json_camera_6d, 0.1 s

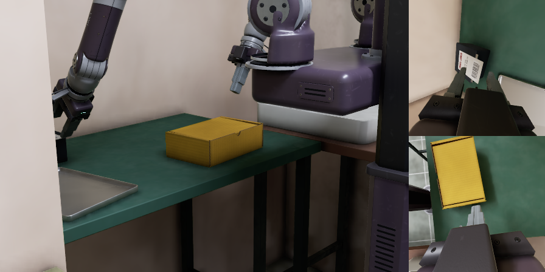R 91 -138 1653, -34 94 -8, -75 -22 63, 0. L -353 -32 1404, -46 57 69, 51 80 -32, 50. Base. Camera 443, -1 -97 -26
{"right": {"position": [0.091, -0.138, 1.653], "rotation": [-0.572, -0.272, -0.774, -0.747, -0.217, 0.629], "gripper": 0.000}, "left": {"position": [-0.353, -0.032, 1.404], "rotation": [0.726, -0.208, 0.655, 0.515, 0.796, -0.318], "gripper": 0.050}, "base": [0.000, 0.000, 0.000]}

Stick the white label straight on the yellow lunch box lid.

{"right": {"position": [0.092, -0.138, 1.654], "rotation": [-0.572, -0.273, -0.773, -0.747, -0.217, 0.629], "gripper": 0.000}, "left": {"position": [-0.362, -0.030, 1.397], "rotation": [0.723, -0.192, 0.664, 0.498, 0.811, -0.308], "gripper": 0.050}, "base": [0.000, 0.000, 0.000]}
